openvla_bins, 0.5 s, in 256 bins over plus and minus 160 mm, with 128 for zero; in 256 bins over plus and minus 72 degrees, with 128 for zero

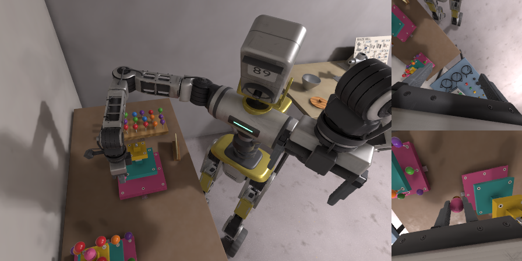R -273 168 834, -9 70 71, -31 -70 64, 28. L 203 94 434, -9 70 71, 80 48 -37, 110. Base. Camera 962, 9 -70 -71

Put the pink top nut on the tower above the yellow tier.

144 58 153 131 104 103 0 128 128 128 128 128 128 255 128 128 128
